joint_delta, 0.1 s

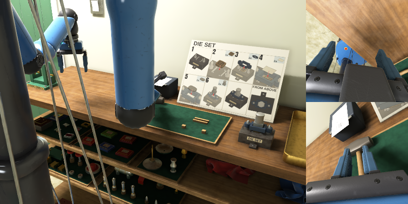R joints -20 -4 89 -30 -27 -114, 582 -92 73, 88 7 -48, -18 -87 -45, 26. L joints 7 22 92 0 -114 19, 550 271 159, 0 0 -100, 43 -90 0, 94. Torso joints 807. Base. Camera -491 -455 549, 86 29 -41, 32 -95 0

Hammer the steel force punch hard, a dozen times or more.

R492506478463520526500 L500500501500500500500 B500500500
